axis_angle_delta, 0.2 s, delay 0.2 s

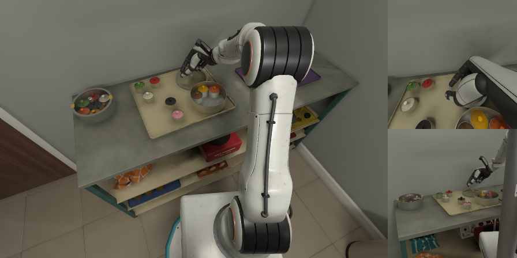R 775 145 123, -1 65 -76, 100 -1 -3, 4, tips 22 48 176, 23 85 178, 9 62 103, -14 57 91, -30 56 82. Camera 14 151 716, 56 -4 -82, -8 -100 0

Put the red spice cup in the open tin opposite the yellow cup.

position: 3.4 7.1 0.1; rotation: 0.54 -0.10 0.84 7.8; gripper: 0.5; thumb: 0.0 0.0 0.0; index: 0.0 0.0 0.0; middle: 0.0 0.0 0.2; ring: 0.0 0.0 0.2; little: 0.0 0.0 0.2
